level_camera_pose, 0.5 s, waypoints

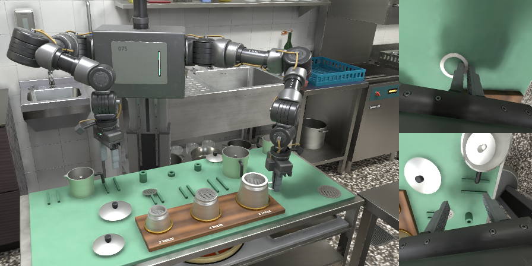R -288 593 1057, 0 100 0, -66 0 75, 65. L 293 701 1087, 0 100 0, 24 0 -97, 9. Base. Camera 727, 1 41 91, 100 -3 0
R428648514500600500434500575065 L573675522500600500524500403009 B500500500

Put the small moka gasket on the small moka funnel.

L572666521500600500533500405006
